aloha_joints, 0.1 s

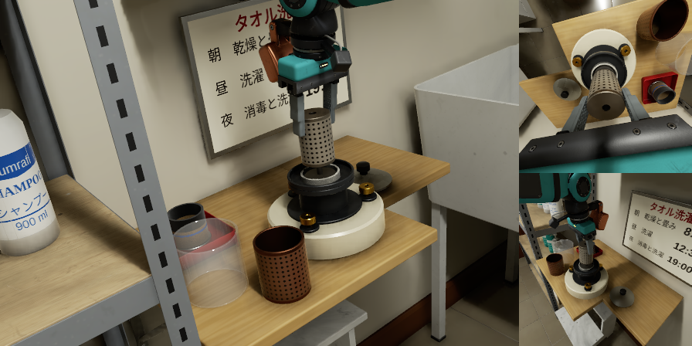R joints -6 1 95 -2 74 11, 703 65 212, 16 -1 -99, 7 100 0, 57. Camera 59 667 518, 74 -54 -40, -64 -75 -16
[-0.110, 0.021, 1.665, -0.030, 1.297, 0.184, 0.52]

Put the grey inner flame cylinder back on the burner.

[-0.111, 0.022, 1.693, -0.031, 1.267, 0.185, 0.41]
